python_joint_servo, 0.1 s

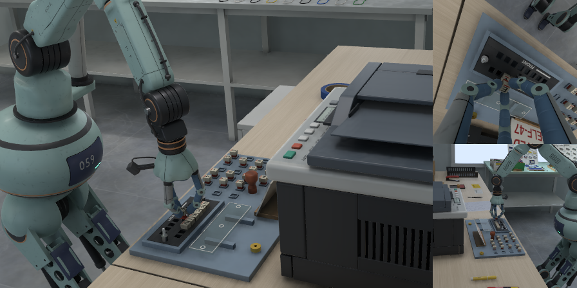R joints 21 37 104 9 33 -118, 443 -168 80, -1 4 -100, -1 100 4, 16, tips 0 -14 146, 14 8 147, -15 8 147. Torso joints 272. Base. Camera 1127 -1231 811, -44 80 -42, 89 44 -9
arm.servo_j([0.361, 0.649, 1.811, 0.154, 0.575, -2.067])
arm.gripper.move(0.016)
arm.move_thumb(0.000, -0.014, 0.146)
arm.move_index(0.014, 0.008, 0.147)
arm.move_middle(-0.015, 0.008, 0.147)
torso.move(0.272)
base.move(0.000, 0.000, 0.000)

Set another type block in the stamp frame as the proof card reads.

arm.servo_j([0.381, 0.696, 1.788, 0.155, 0.550, -2.090])
arm.gripper.move(0.001)
arm.move_thumb(0.000, -0.010, 0.144)
arm.move_index(0.005, 0.004, 0.142)
arm.move_middle(-0.006, 0.004, 0.143)
